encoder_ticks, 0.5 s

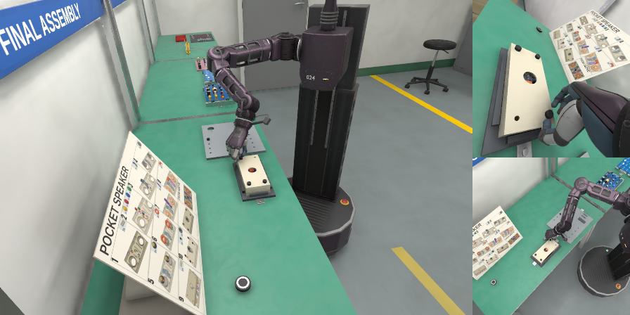R joints 91 44 -113 106 43 -58 84, 541 -149 33, 0 0 -100, 100 -3 0, 15, tips 14 20 91, 14 58 92, 5 36 61, -9 34 54, -18 34 48. Torso joints 620. Base. Camera 1288 281 624, -71 -42 -56, -48 87 -5
3078,2553,759,3259,2540,1391,3003,15,14,20,91,14,58,92,5,36,61,-9,34,54,-18,34,48,620,0,0,2048

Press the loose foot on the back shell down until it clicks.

3091,2572,765,3304,2542,1363,3011,15,14,20,91,14,58,92,5,36,61,-9,34,55,-18,34,49,620,0,0,2048
